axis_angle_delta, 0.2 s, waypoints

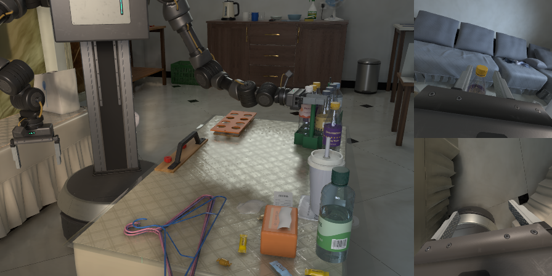R 474 -231 100, 0 0 -100, 0 -100 0, 110. L 475 753 235, 63 77 0, 77 -63 0, 46. Base. Camera 1704 27 584, -92 22 -34, 24 97 -1

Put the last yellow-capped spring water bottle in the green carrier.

right position: 0.0 0.0 0.0
left position: 1.3 1.7 -0.6; rotation: 0.89 0.41 -0.17 0.3
base: 0.0 0.0 -0.1
